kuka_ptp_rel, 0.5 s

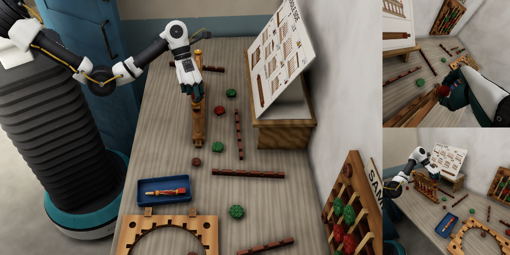R joints 33 27 79 -16 -111 79, 463 -523 245, 0 0 -100, -17 -99 0, 25, tips 16 26 124, 24 66 126, 6 66 125, -10 43 56, -22 42 51. Torso joints 448. Base. Camera 42 -1302 1024, 31 61 -73, 86 -51 -6

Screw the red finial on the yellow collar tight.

PTP_REL {A1 -19.56, A2 19.59, A3 20.72, A4 34.78, A5 23.20, A6 -27.55}
GRIP(30.5)
SET_thumb({thumb_x 0.0, thumb_y -4.9, thumb_z 0.5})
SET_index({index_x 0.5, index_y 4.7, index_z 0.6})
SET_middle({middle_x 0.0, middle_y 4.4, middle_z 0.7})
